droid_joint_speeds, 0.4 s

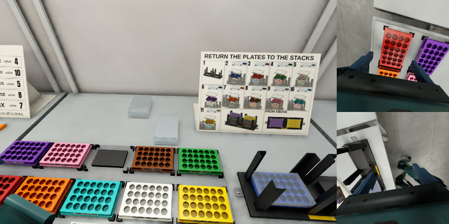R joints 105 91 -82 130 -74 108 -66, 287 -364 172, 0 1 -100, -95 -31 0, 104. L joints 94 136 -91 124 -91 94 -84, 128 540 72, -2 0 -100, 95 30 -2, 104. Torso joints 361. Base. Head 21 39. Camera 110 30 442, 73 27 -62, 35 -94 0

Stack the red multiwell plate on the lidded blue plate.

[0.00, 0.00, 0.00, 0.00, 0.00, 0.00, 0.00, 0.05, 0.04, -0.02, -0.31, -0.06, -0.18, -0.22, -0.03, 0.06, 0.000, 0.000, 0.000, 0.000, 0.00, 0.00]
